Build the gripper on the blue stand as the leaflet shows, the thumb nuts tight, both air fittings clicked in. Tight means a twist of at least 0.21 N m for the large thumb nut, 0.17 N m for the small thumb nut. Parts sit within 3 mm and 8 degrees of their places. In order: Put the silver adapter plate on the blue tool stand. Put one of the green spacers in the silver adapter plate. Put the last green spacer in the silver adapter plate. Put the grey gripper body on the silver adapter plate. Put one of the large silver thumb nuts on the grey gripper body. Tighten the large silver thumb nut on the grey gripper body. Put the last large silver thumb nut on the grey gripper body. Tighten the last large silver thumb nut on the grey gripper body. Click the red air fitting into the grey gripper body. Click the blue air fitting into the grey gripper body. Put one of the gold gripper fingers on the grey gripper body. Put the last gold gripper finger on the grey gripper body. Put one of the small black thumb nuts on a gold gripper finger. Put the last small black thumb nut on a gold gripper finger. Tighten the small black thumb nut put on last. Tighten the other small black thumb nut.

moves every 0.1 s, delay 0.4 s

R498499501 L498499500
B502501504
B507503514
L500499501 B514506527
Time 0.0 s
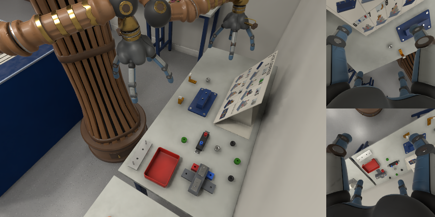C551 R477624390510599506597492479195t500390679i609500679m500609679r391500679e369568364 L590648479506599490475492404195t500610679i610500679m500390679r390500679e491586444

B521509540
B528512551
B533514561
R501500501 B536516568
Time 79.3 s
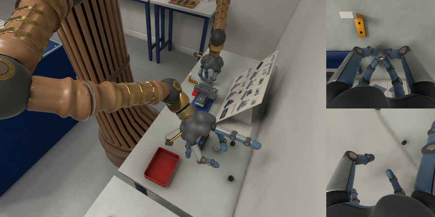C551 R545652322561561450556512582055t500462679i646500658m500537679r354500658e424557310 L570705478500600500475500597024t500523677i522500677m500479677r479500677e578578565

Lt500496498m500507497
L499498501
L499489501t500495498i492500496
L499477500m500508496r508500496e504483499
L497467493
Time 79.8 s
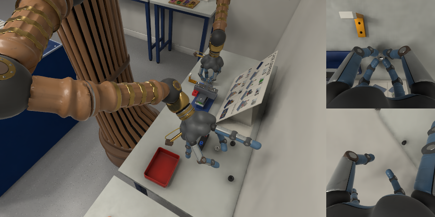C551 R545652322561561450556512582055t500462679i646500658m500537679r354500658e424557310 L570705478500600500475500597023t500522677i521500677m500480677r479500677e578578565

L493461484t500494497i491500495m500509495r509500495
L491459477i490500495m500510495r510500495
L489460473e509482477
L488461471t500493496e509482474
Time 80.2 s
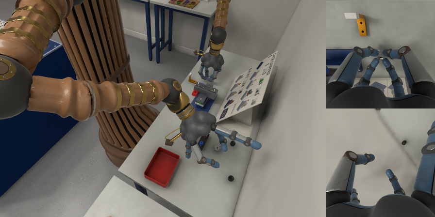C551 R545652322561561450556512582055t500462679i646500658m500537679r354500658e424557310 L570699478500600500475500597023t500522677i521500677m500480677r479500677e579572565

L488462469e509482472
L487465467e508486469
L485469464e507491464
L484478459e507495459
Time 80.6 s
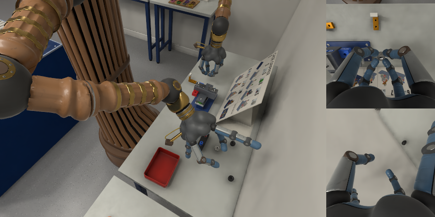C551 R545652322561561450556512582055t500462679i646500658m500537679r354500658e424557310 L566681467500600500475500597022t500522677i521500677m500480677r479500677e582563558

L484489456e505504453
L484502455e503512453
L483513457e500517453
L484520461e497522455
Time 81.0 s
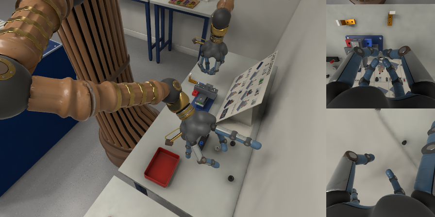C551 R544652322561561450556512582055t500462679i646500658m500537679r354500658e424557310 L560667452500600500475500597022t500522677i521500677m500480677r479500677e585558542

L486521466499500500500e495520460
L489522475
L493520483
L496517492
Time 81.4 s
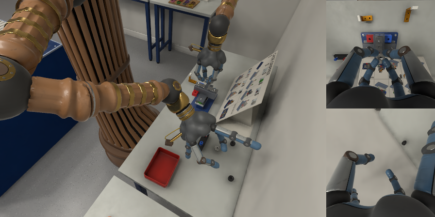C551 R545652322561561450556512582055t500462679i646500658m500537679r354500658e424557310 L553669432500600501475499597022t500522677i521500677m500480677r479500677e585565521

L498512499
L499506502
hold
hold
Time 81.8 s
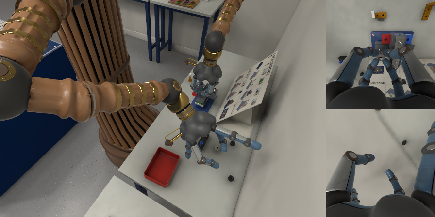C551 R544653322561561450556512582055t500462679i646500658m500537679r354500658e424557310 L549678422500600501475499597022t500522677i521500677m500480677r479500677e583570513

hold
hold
hold
L500500502t500494497i489500494
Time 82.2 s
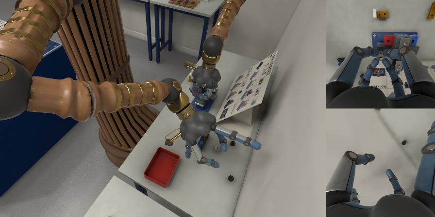C551 R544652322561561450556512582055t500462679i646500658m500537679r354500658e424557310 L548681421500600500475500597022t500522677i521500677m500480677r479500677e583573512

hold
L500499502
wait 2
L499500502
L499502502
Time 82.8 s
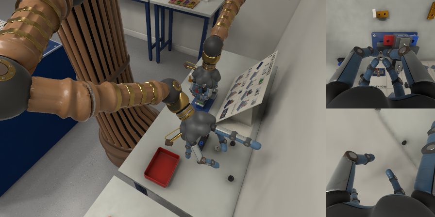C551 R544652322561561450556512582055t500462679i646500658m500537679r354500658e424557310 L548681421500600500475500597022t500522677i521500677m500480677r479500677e583573512

L499503502
L499503501
L499503501
L500503501
hold
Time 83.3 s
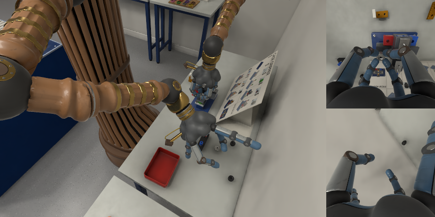C551 R544652322561561450556512582055t500462679i646500658m500537679r354500658e424557310 L548682421500600500475500597022t500522677i521500677m500480677r479500677e583574512

L499501502
hold
hold
Lt500497499i495500498m500505498r505500498
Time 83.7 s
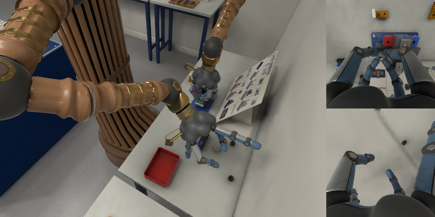C551 R544652322561561450556512582055t500462679i646500658m500537679r354500658e424557310 L549683421500600500475500597022t500522677i521500677m500480677r479500677e583574512

Lt500501500i499500500m500501500r500501500
Li501500500m500499500r499500500
Li500500499m500500499r500500499
L499498502t500499500r501500500
L499494502i499500500m500501500r501500500e501495499
L499490501m500502500
L499488501
L499491502m500499500r500500499
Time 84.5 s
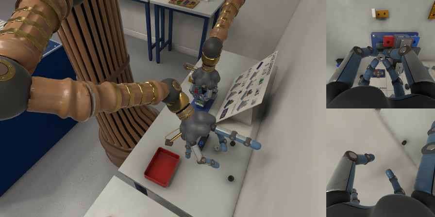C551 R544653322561561450556512582055t500462679i646500658m500537679r354500658e424557310 L548683421500600500475500597025t500523677i522500677m500478677r478500677e583574512

L500496502t500502501i502500501m500497501r498500501
L500498501t500503501i503500501m500496501r497500501
Li503500502r497500502
Lt500502501i503500501m500498501
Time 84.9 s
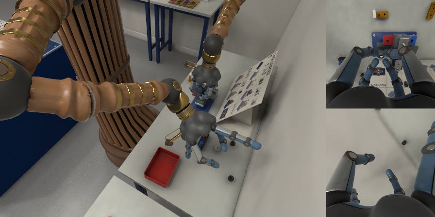C551 R544652322561561450556512582055t500462679i646500658m500537679r354500658e424557310 L548679421500600500475500597023t500522677i521500677m500479677r479500677e583572512

L500500501500489500500t500496501i497500501m500504501r503500501
L500500501500470500500r504500500e499509503
L499499502500456500500t500495500i496500500m500505500r505500500
L499499502500452500500t500495500i495500500m500505500r505500500e497517504
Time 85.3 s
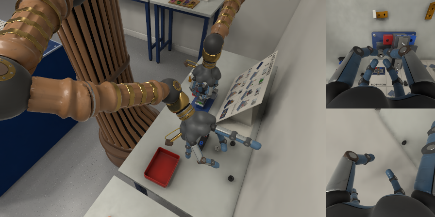C551 R545653322561561450556512582055t500462679i646500658m500537679r354500658e424557310 L548679421500600500475500597030t500525678i524500678m500476678r476500679e583571513

L499500502500452500500t500496498i494500498m500507497r506500498
L500499501499452500500t500486492i480500489m500521488r520500488e497516506
L500500502500452500500t500498499i497500499m500503499r503500499
L500499501500452500500t500492496i489500494m500511494r511500494e496517504
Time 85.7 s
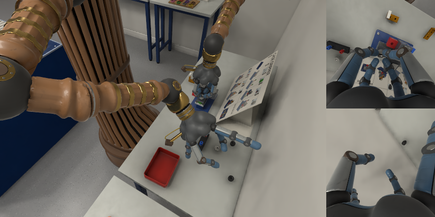C551 R544652322561561450556512582055t500462679i646500658m500537679r354500658e424557310 L548679421500600500427499568019t500519679i520500679m500480679r480500679e583577515

L499500501500453500500t500499500i498500499m500503499r503500499
L499499501500453499500t500504503i505500503m500495503r495500503
L499500502500452499500e494520504
L499500502500452500500t500503502
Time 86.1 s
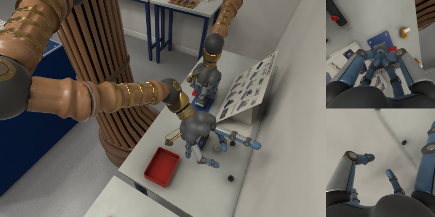C551 R544653322561561450556512582055t500462679i646500658m500537679r354500658e424557310 L548679421499600500400499502005t500513676i512500676m500489676r488500676e581584517

L499502501500463500500e494517503
L500507501500482500500
L500508501500507499500m500499500
L499505501499532499500e504488495
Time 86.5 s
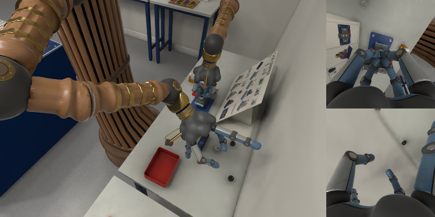C551 R544652322561561450556512582055t500462679i646500658m500537679r354500658e424557310 L548679421500600500424500435013t500517679i517500678m500484679r484500678e578593520

L498504501499547500500m501497502e507480493
L498504501500551501500m501496502e506481492
L498504501500551501500m501496503e505481492
L498504501500551501500t500501500m502495503e505481492
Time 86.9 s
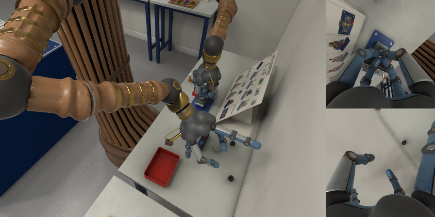C551 R544652322561561450556512582055t500462679i646500658m500537679r354500658e424557310 L549680422501600500421501439011t500516679i517500679m499486677r483500679e578593520

L498504502500552500500m502495504r500499500e504483492
L498504502500552501500m502494504e503484492
L498504502500551501500e502485492
L498504502500550501500m502493504e502486492
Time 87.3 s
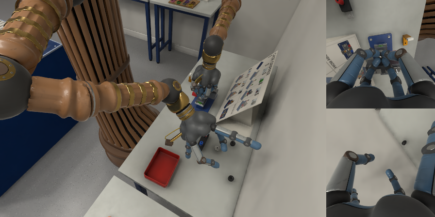C551 R544653322561561450556512582055t500462679i646500658m500537679r354500658e424557310 L549680421500600500400500509011t500516679i517500679m499486677r483501679e581583516

L498504502500550501500m502492505e501487490
L498504502501549500500m503491505e501488491
L498504502501549500500e501488492
L498504502501549501500m502490506r500501500e500489490
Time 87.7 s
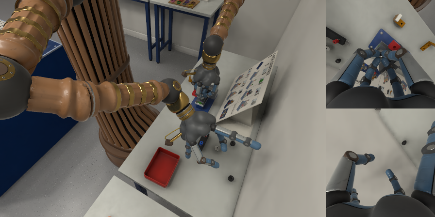C551 R544653322561561450556512582055t500462679i646500658m500537679r354500658e424557310 L549680421500600500434501575011t500517679i517500679m499486677r483499679e583575514

L498504503501549501500t500500501m502489506e500489491
L499504503500549500500e500489492
L499505503500549500500m502488506e499490490
L499505503501549500500m502487506e499491490
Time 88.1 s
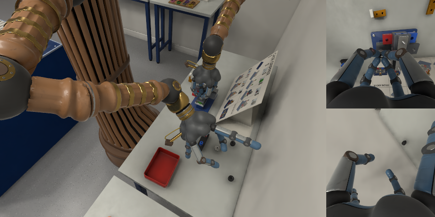C551 R544652322561561450556512582055t500462679i646500658m500537679r354500658e424557310 L549680421500600500500500600011t500517679i517500679m500486677r483500679e583569510

L499505503501549500500t500500499e499492491
L499505503501549500500m502486507e499491491
L499505502500549500500m502486507e498494490
L499505503500549499500m502485507e498494490
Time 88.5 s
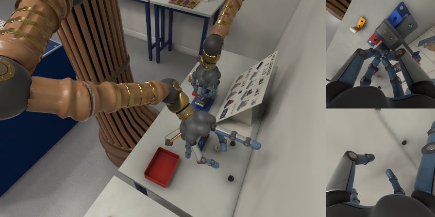C551 R544652322561561450556512582055t500462679i646500658m500537679r354500658e424557310 L548680421500600499567500575011t500517679i517500679m500486677r483500679e583563508

L499505503500549499500i499500500m501485507e498493490
L499505503501549499500m501484507e498495490
L500505503501549499500e498496491
L499505503500549500500e498494491
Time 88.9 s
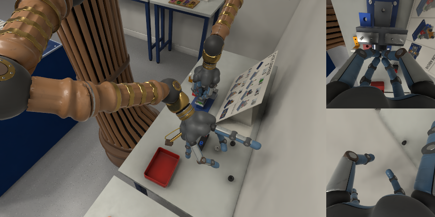C551 R544652322561561450556512582055t500462679i646500658m500537679r354500658e425557310 L548680421500600499599501512012t500517678i518500679m501485678r483500679e583558505

L499505502500549500500m501484507e498495492
L499505503500549499500e498496492
L499506503499549499500m500484507e498498493
L499506503499549500500m500484507e498497493
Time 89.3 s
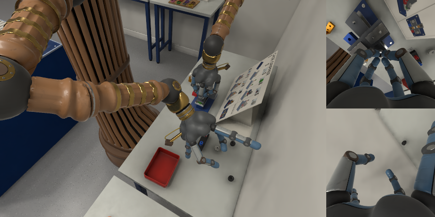C551 R544652322561561450556512582055t500462679i646500658m500537679r354500658e424557310 L548680421499600500582501443013t500517678i517500679m501485678r483500679e583554502

L500506503500549500500
L500505502500548500500m500483507
L500502502499534500500m500483508
L500497503499515500500
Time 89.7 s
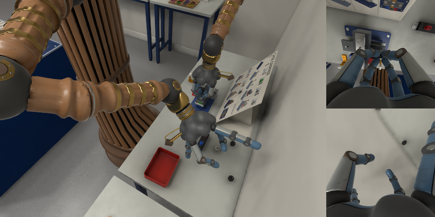C551 R544652322561561450556512582055t500462679i646500658m500537679r354500658e425557310 L548680421500600500524500403013t500517678i517500679m501484678r483500679e582550500

L499495503499490500500m500499501e503515511
L499496502499467500500m501504498e506536524
L499499502500464500500m500509495e504536519
L500499502500480500500m500509495
